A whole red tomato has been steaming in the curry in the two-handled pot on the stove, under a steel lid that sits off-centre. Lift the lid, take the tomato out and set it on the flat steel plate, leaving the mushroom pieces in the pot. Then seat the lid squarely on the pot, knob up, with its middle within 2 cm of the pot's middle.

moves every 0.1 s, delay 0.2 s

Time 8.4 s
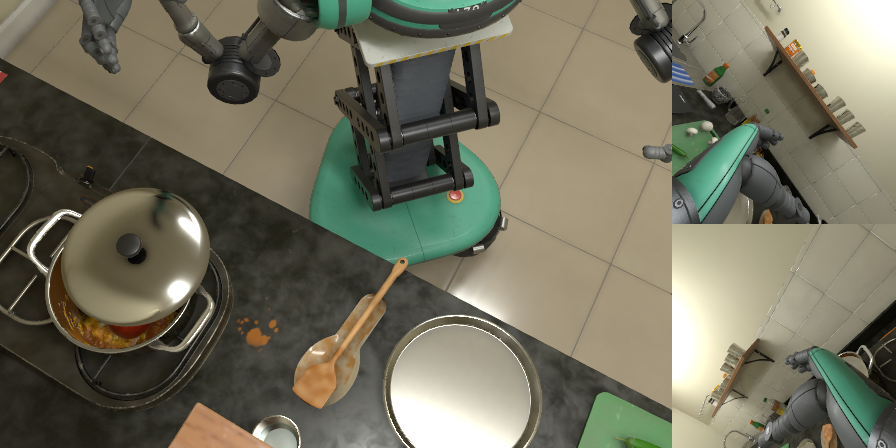C567 R433663391572486432431500427096t515488623i521606624m504606625r487607622l472604602e446750437 L594676340403494475475502597096t515512623i521394624m504394625r487393622l472396602e638736440

hold
Rm500498500
Ri498500500m500481499r500489501l500498501
Ri496500500m500456485r500458494l502476507
Ri495500500m502445462r502437467l506446496
Rm502460456r503450448l507439468
Ri498500500l504464454
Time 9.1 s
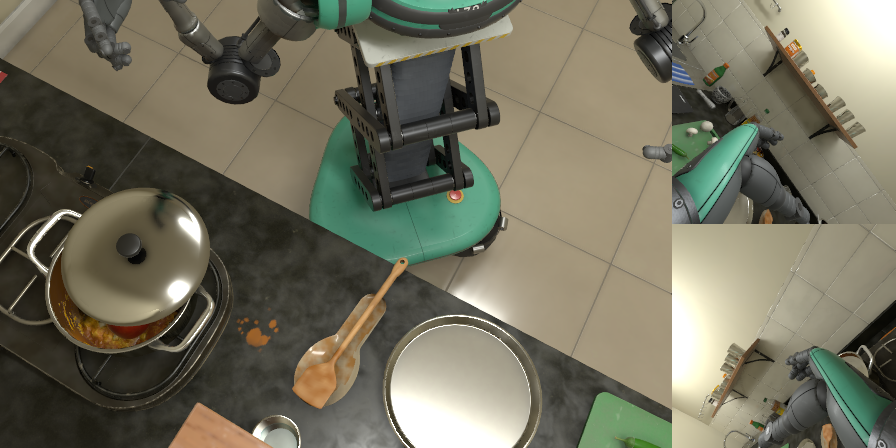C567 R433663391572486432431500427086t515488623i518605624m504572617r487576620l473589608e446750437 L594676340403494475475502597096t515512623i521394624m504394625r487393622l472396602e638736440

Rl502490464
Rm500499494l500500487
Rm500500495r500501495l500500495
R499500498501500501500l500500497
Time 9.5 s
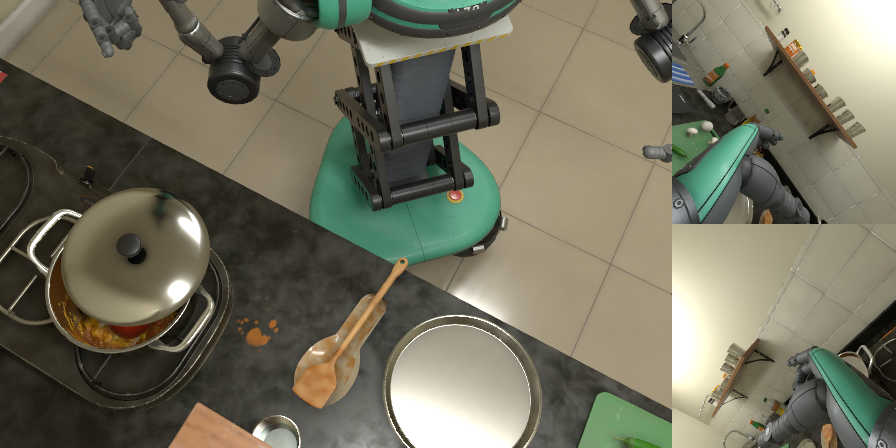C567 R433663391572486432431500427072t515488623i515605624m506543579r490540571l479539563e446750437 L594676340403494475475502597096t515512623i521394624m504394625r487393622l472396602e638736440

R496501490503500504500r500500498l501500498
R491505476506500509500r500500499e487490497
R486510460511499515500e478484494
R484516445517498522500e471477493
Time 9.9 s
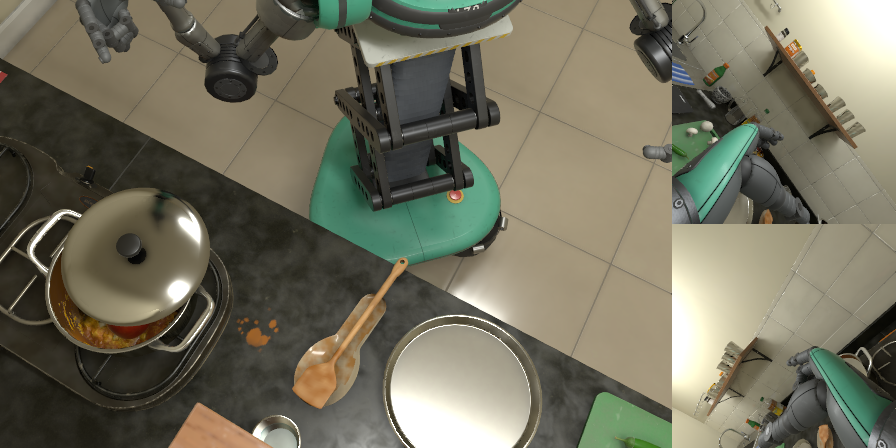C567 R432664388572491432431499427072t515488623i515605624m506544574r490540567l479539560e445750437 L594676340403494475475502597096t515512623i521394624m504394625r487393622l472396602e638736440

R484525434522498527500e468471493
R485535431526497531500e469467491
R486544435528497533500e472466489
R486546444528496533500e475466491
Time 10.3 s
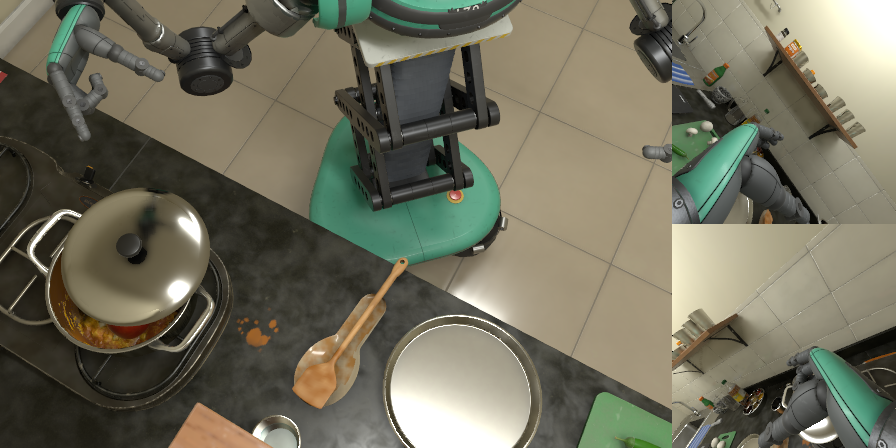C567 R425675364571533438436496424072t515488623i515606624m506544574r490540566l479539560e434740434 L593676340403494475475502597096t515512623i521394624m504394625r487393622l472396602e638736440

R486544458526496530500e480470491
R487537472521497525500e487476492
R490525484514498517500e492485495
R494511493507499509500e496492498
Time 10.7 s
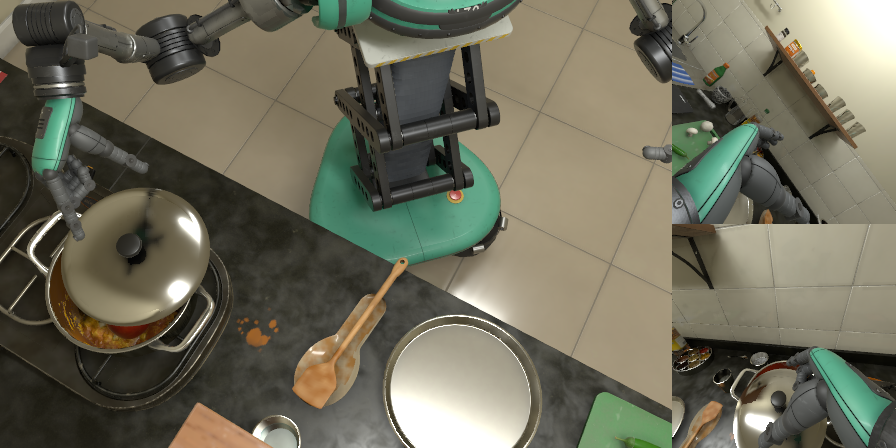C567 R419695343548580465443499418072t515488623i515606624m506544574r490540566l479539560e423726430 L594676339403494475475502597096t515512623i521394624m504394625r487393622l472396602e638736440

hold
hold
hold
R501505499t500503501i500497501
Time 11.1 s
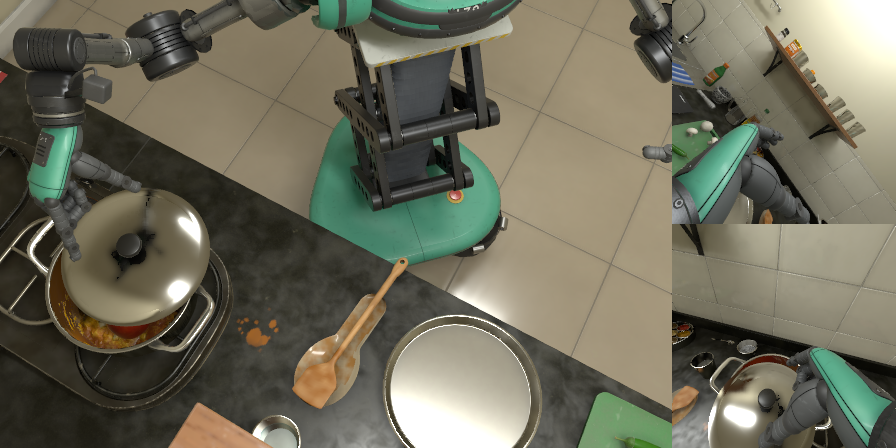C567 R416700341539588474445500417072t515488623i515606624m506544574r490540566l479539560e421722428 L594676339403494475475502597096t515512623i521394624m504394625r487393622l472396602e638736440

R501510498t500508502i500492502
R501512498t500511501i500489501
R501512498t500512500i500487500
R502512498t500510500i500489500
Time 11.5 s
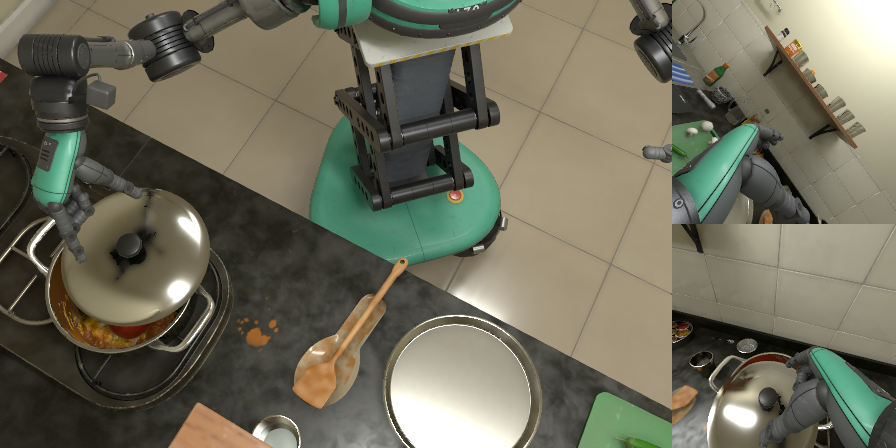C567 R416703340539588474444500417064t515493625i515600625m506544574r490540566l479539560e422723429 L594676339403494475475502597096t515512623i521394624m504394625r487393622l472396602e638736440

R503511497t500511500i500488500
R503511497t500513500i500489500
R503511497i500495500
R504511497t500503500i500497500
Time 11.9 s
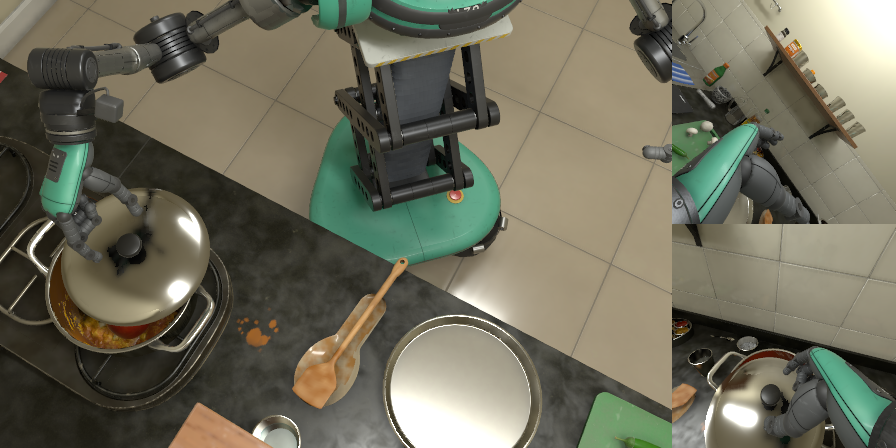C567 R417708339539588474444500417041t515507625i516584625m506544574r490540566l479539560e423726430 L594676340403494475475502597096t515512623i521394624m504394625r487393622l472396602e638736440

R504511497t500502500i500496500
R504510497t500502500i500495500
R504508498t500503500i500495500
R503505499t500504500i500495500
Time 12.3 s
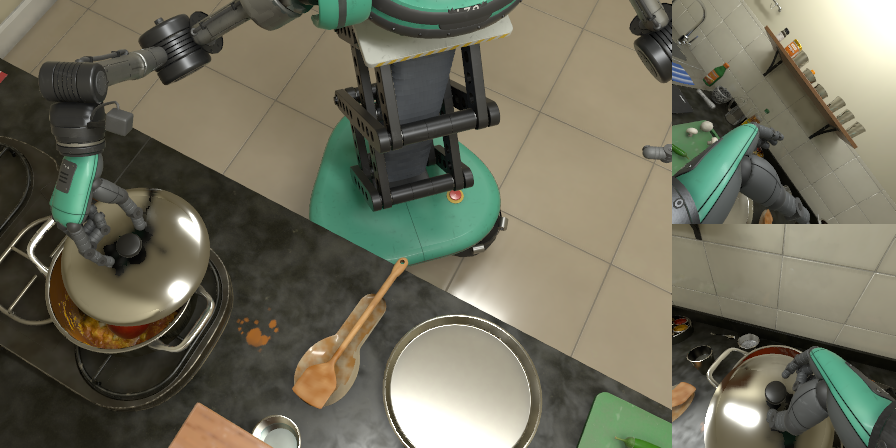C567 R419713338539588474444500417031t515514625i516578625m506544574r490540566l479539560e425729431 L594676340403494475475502597096t515512623i521394624m504394625r487393622l472396602e638736440

Rt500504500i500495500
R500500500t500505500i500495500
Rt500505500i500495500
Rt500505500i499495500
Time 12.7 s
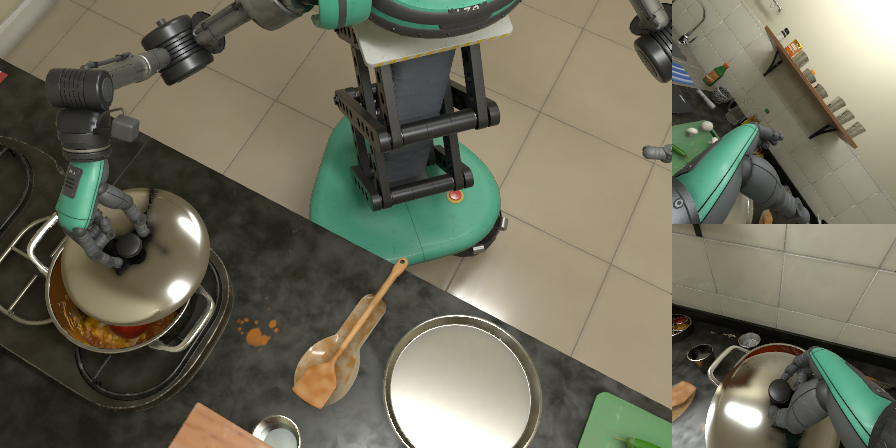C567 R420715337539588474444500417025t515518625i516573625m506543574r490540566l479539560e425730432 L594676339403494475475502597096t515512623i521394624m504394625r487393622l472396602e638736440

Rt500505500i499495500
Rt500505500i500495500
Rt499505500i500494500
Rt500503499i500496499
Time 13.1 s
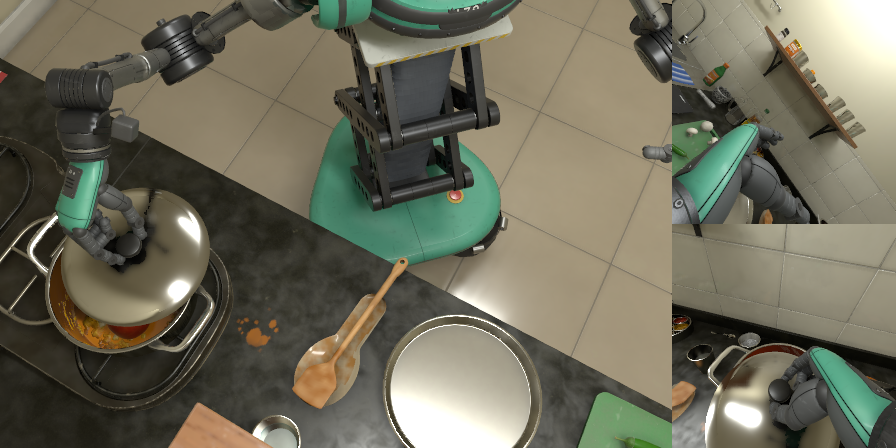C567 R420715337539588474444500417016t515524625i515566626m506543574r490540566l479539560e425730432 L594676340403494475475502597096t515512623i521394624m504394625r487393622l472396602e638736440

Rt501509498i501490497m500500498r500500498l500501498
Rt502516496i502485495m500500497r500500497l500500497
Rt502519494i503483494m500500497r500500497
Rt502519494i503484494m500500497r500500497l501500497
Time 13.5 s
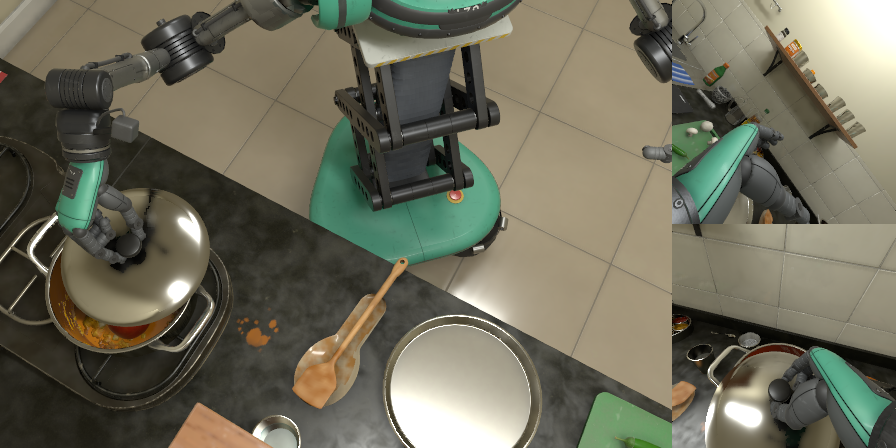C567 R420715337539588474444500417013t515526624i515563625m506544573r490540565l479539559e425730432 L594676339403494475475502597096t515512623i521394624m504394625r487393622l472396602e638736440

Rm500500497r500500497
Rt501511497i501490497m500500497r500500497l501501497
Rt501507499i500494499m500500497r500500497
Rm500500497r500500497l500500498
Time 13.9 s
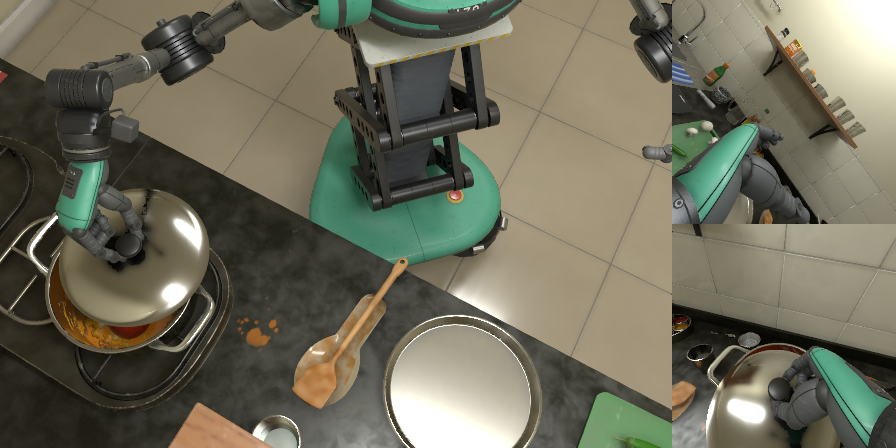C567 R420715337539588474444500417009t515528624i516561624m506544570r490540562l479539556e425730432 L594676339403494475475502597096t515512623i521394624m504394625r487393622l472396602e638736440

Rt502509499m500500497l500500498
Rt502509498m500500497r500501498
hold
Rm500501498r499501498l500501499
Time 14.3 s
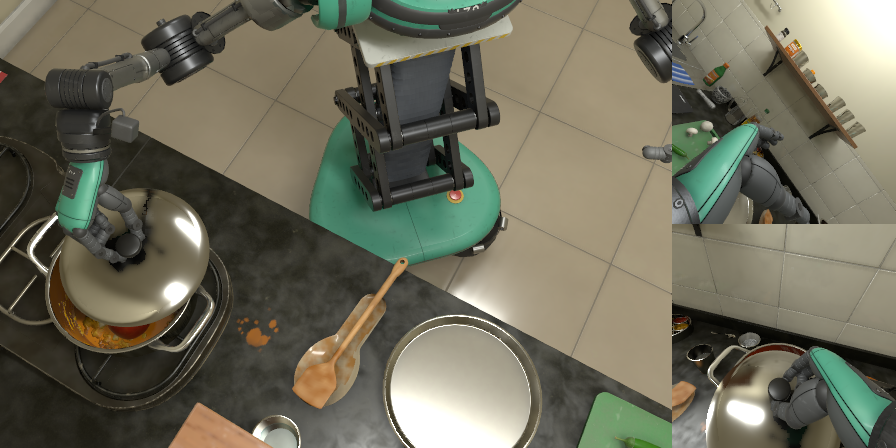C567 R420715337539588474444500417011t515528624i515562625m506544565r491540558l479540553e425730432 L594676339403494475475502597096t515512623i521394624m504394625r487393622l472396602e638736440

hold
hold
R500498501r500502499l500501499
hold
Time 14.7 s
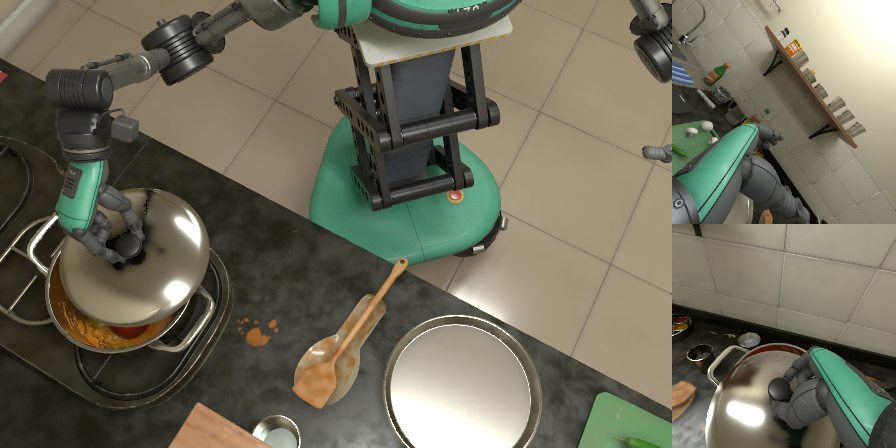C567 R420715337539588474444500417011t515528624i515562625m506545563r490541557l479541552e425730432 L594676339403494475475502597096t515512623i521394624m504394625r487393622l472396602e638736440

hold
R500499500
hold
R501497500
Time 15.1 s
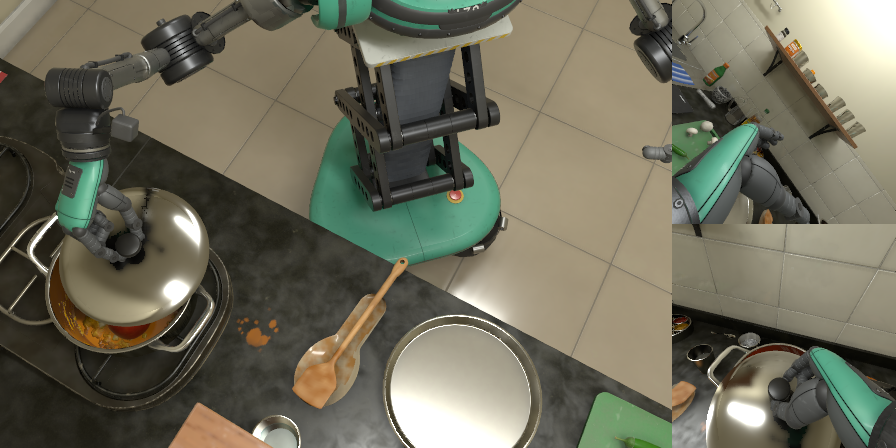C567 R420715337539588474444500417011t515528624i515562625m506545563r490543556l478542551e425730432 L594676339403494475475502597096t515512623i521394624m504394625r487393622l472396602e638736440

R502492501
R503487501
R504482502
R504482502t501510498i501492498
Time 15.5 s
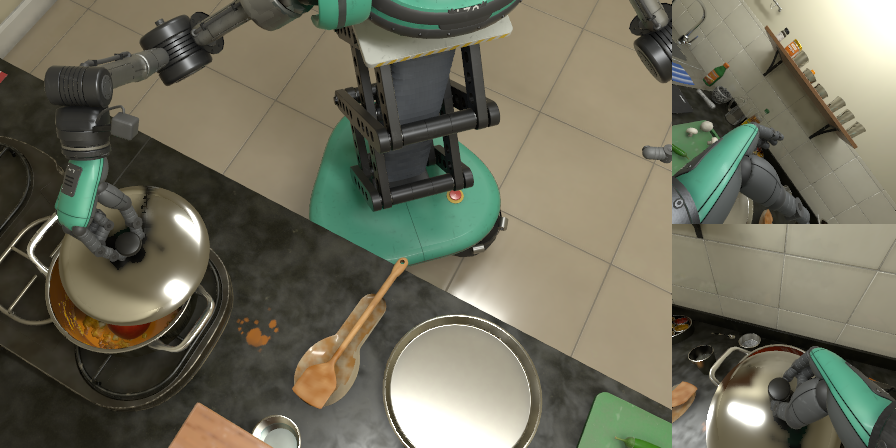C567 R420713337539588474444500417011t515528624i515562625m506545563r490543556l478542551e425729432 L593676339403494475475502597096t515512623i521394624m504394625r487393622l472396602e638736440

R503485501t501512497i501490497
R502491500t502514496i502488496
R501496501t502516495i502486495
R500499501t502518495i503484495
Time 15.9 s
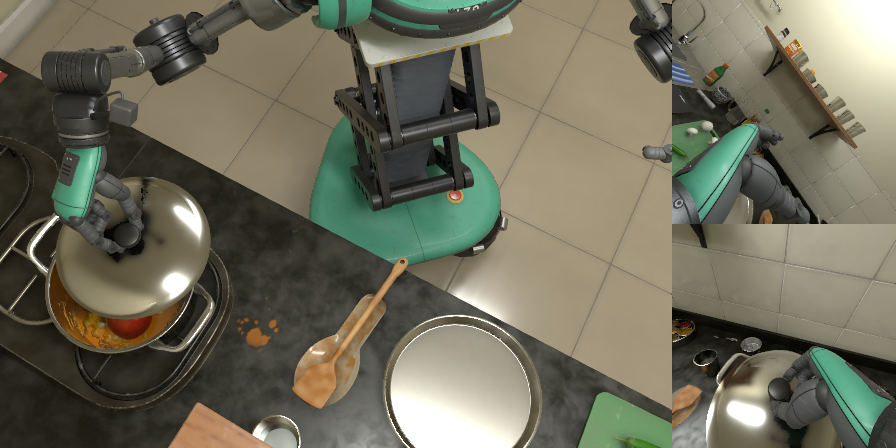C567 R422707338539588474444500417011t515528624i515562625m506545563r490543556l478542551e423726429 L594676339403494475475502597096t515512623i521394624m504394625r487393622l472396602e638736440

Rt502519494i503482494
hold
R505499501
R513498504500498500500i503483494
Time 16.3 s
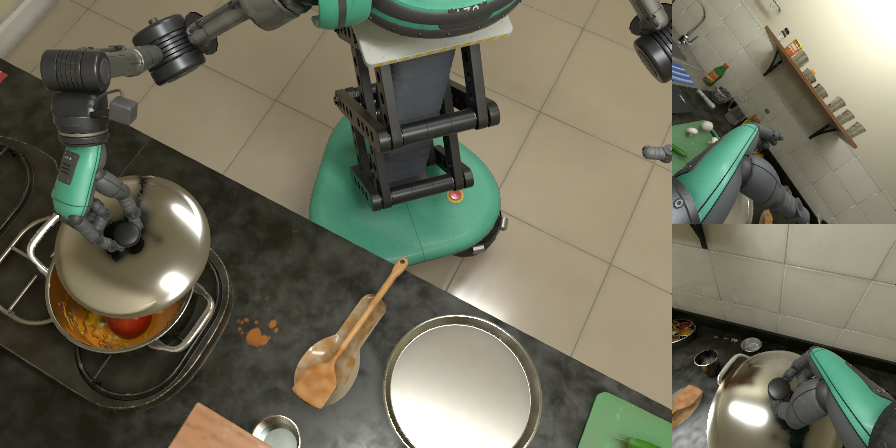C567 R422706338539588474444500417010t515529624i516562625m506545563r490543556l478542551e423725429 L594676339403494475475502597096t515512623i521394624m504394625r487393622l472396602e638736440

R525498507500494500500
R537498510500489500500e502504504
R544498511500486500500e501503504
R546498512500483500500
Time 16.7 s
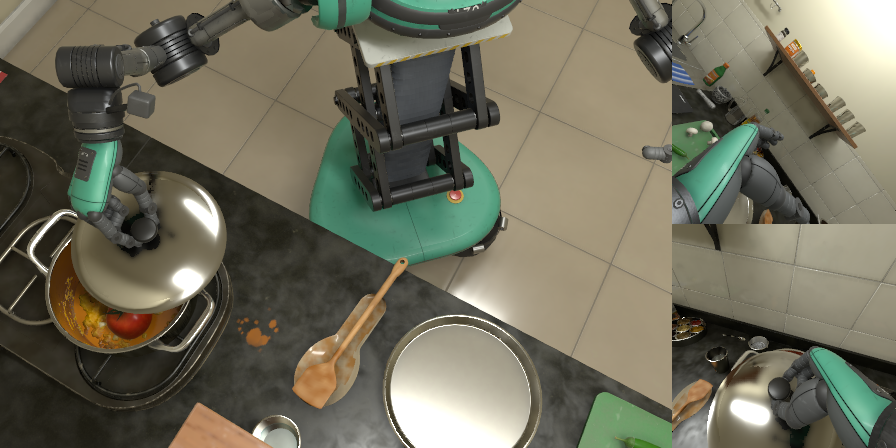C567 R429706340540588476449500414009t515529624i516562625m506545563r490543556l478542551e424727429 L593676339403494475475502597096t515512623i521394624m504394625r487393622l472396602e638736440

R545499511500482500500
R544499511500481499500
R544501511501481499500
R544505511500481500500
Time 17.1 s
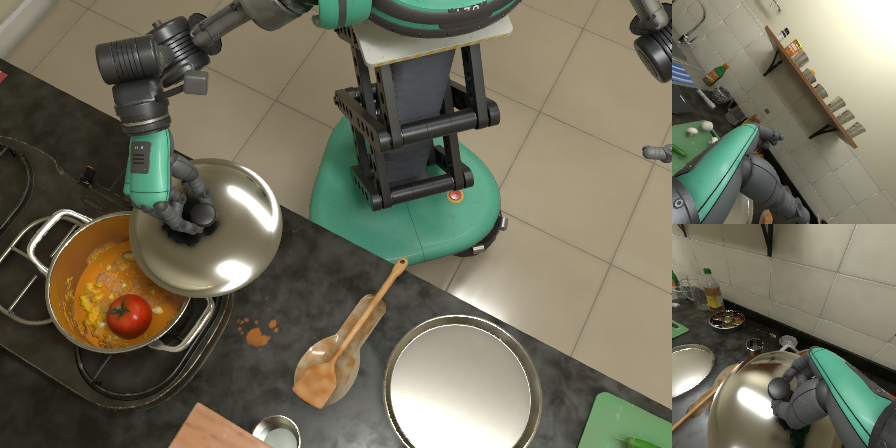C567 R449706345544589486472499404009t515529624i516562625m506545563r490543556l478542551e424728430 L594676339403494475475502597096t515512623i521394624m504394625r487393622l472396602e638736440

R542514510500482500500
R538527509500483499500
R529538507500486499500
R518546504500491499500
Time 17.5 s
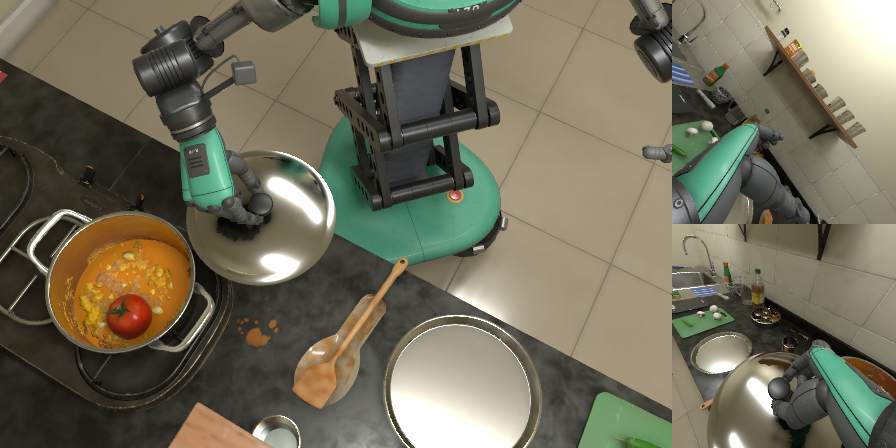C567 R467710350546589499498500400009t515529624i516562625m506545563r490543556l478542551e426729429 L594676339403494475475502597096t515512623i521394624m504394625r487393622l472396602e638736440

R508551502500496500500e515520529
R502552501500499500500e515517532
R500552501
R500553500
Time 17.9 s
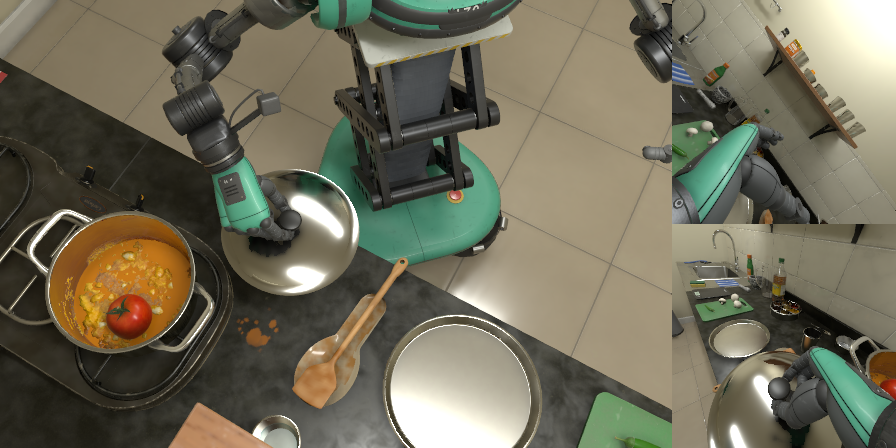C567 R474731352547588505510500400009t515529624i516562625m506545563r490543556l478542551e432738438 L594676339403494475475502597096t515512623i521394624m504394625r487393622l472396602e638736440

R500552500
R500548500
R500541500t504518494
R500530500
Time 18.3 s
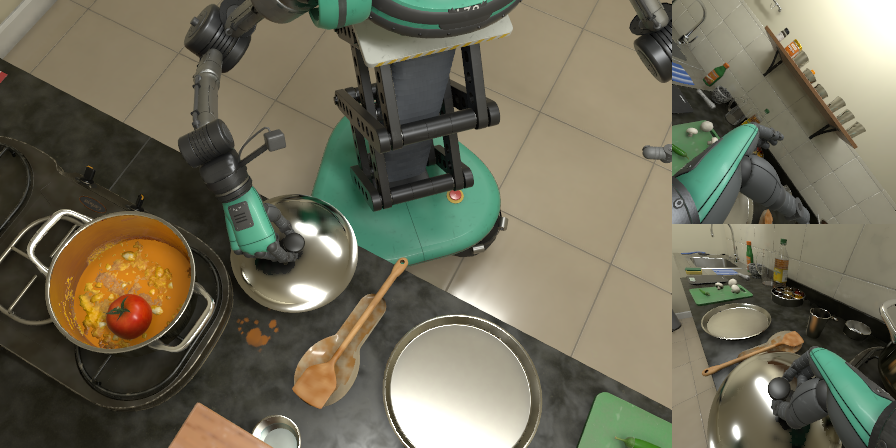C567 R474754352547588505510500401009t515529624i516562625m506545563r490543556l478542551e439744449 L594676339403494475475502597096t515512623i521394624m504394625r487393622l472396602e638736440

R500521500t502509498i501491498
R500515500t499500500i500500501
R500508500t499499500i500501500
Rt499499500i500501500
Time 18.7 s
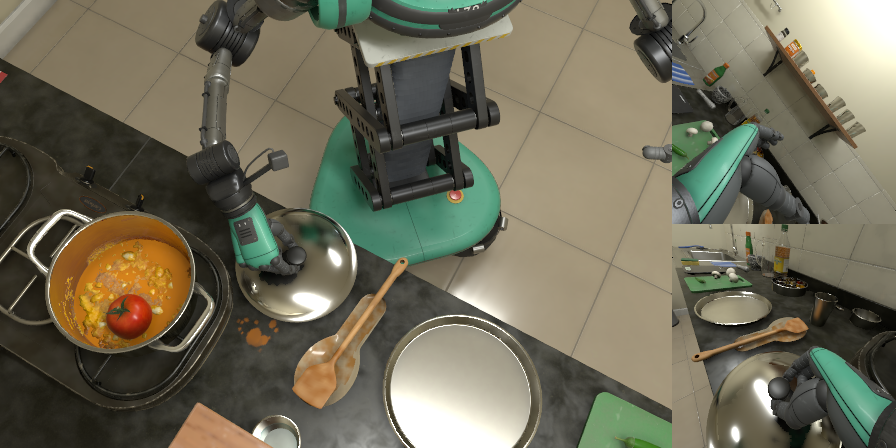C567 R474766352547588505510500400010t516529624i516561625m506545563r490543556l478542551e442746454 L594676339403494475475502597096t515512623i521394624m504394625r487393622l472396602e638736440

R500501501t499499500i500502500
R500499501t499497500i500503500
Rt499490500i500511500m500499504r500500503l500500502
Rt499483500i500519500r500499504l500499503
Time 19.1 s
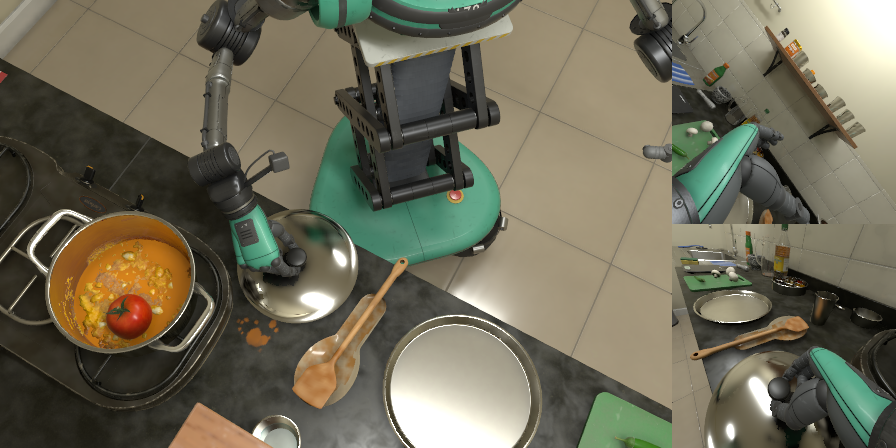C567 R474767352547588505510500400013t516527624i516564625m506545563r490543556l478542551e443746455 L594676340403494475475502597096t515512623i521394624m504394625r487393622l472396602e638736440

R500499500t499488500i499514500m500500506r500498507l501498506
Rt500495500i500506500m500500506l500499503
Rm500500506r500501503
R499496500t500497500i500503500m500500504r500500502l500500502
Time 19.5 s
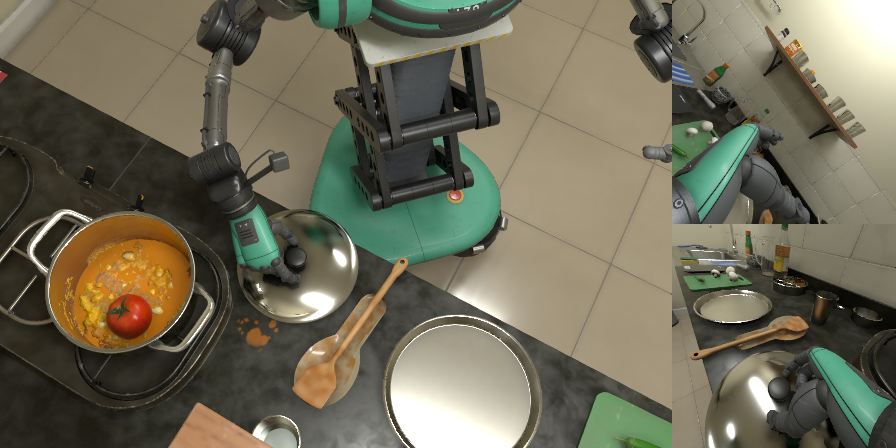C567 R474767352547588505510500400036t515512624i515581625m506544568r490541562l479540555e443746455 L594676340403494475475502597096t515512623i521394624m504394625r487393622l472396602e638736440

R498489499t500491500i499509500r500500502l500500502
R496479498t500486500i499514500m500500501r500499503
R494468498i500511500r500499501l500500502
R492459497500502500500r500499501
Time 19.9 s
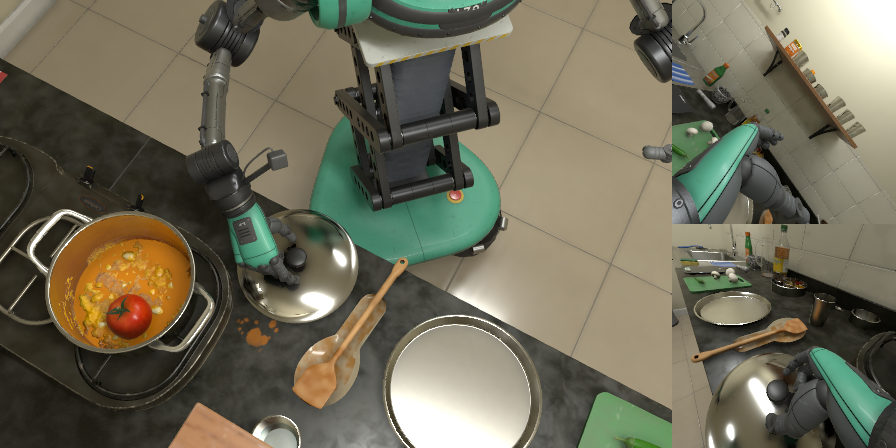C567 R474764352547588505510500400044t515507624i515587625m506544573r490541565l478540557e442746454 L594676340403494475475502597096t515512623i521394624m504394625r487393622l472396602e638736440

R491452496500505500500
R490448496500509500500l501499501
R490446497500512500500
R487448496500514500500
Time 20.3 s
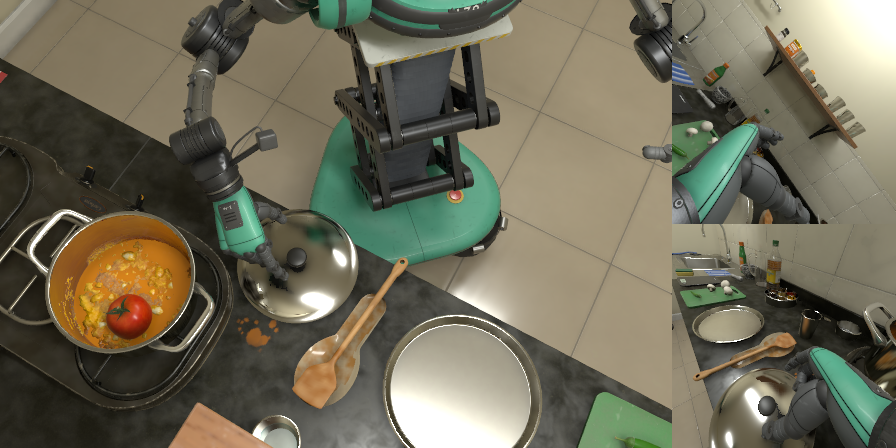C567 R471749350547588503506500400057t515498624i515595625m506544574r490540566l478540559e438743448 L594676339403494475475502597096t515512623i521394624m504394625r487393622l472396602e638736440

R483450493500515500500
R476454490500516500500
R469460487500517500500
R463469483500518499500
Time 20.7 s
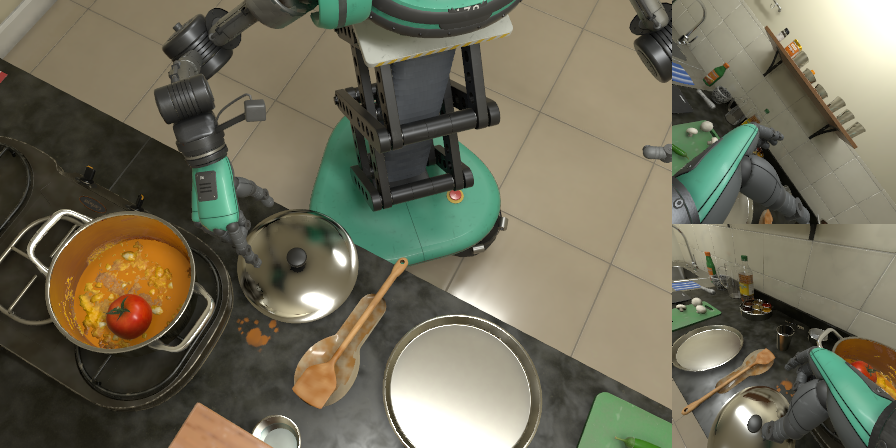C567 R464724347546588492483500401057t515498624i515595625m506544574r490540566l479539560e432738439 L594676340403494475475502597096t515512623i521394624m504394625r487393622l472396602e638736440

R457478481500519500500
R454488480500518500500
R452496479500517500500
R452502478500517500500e493489497
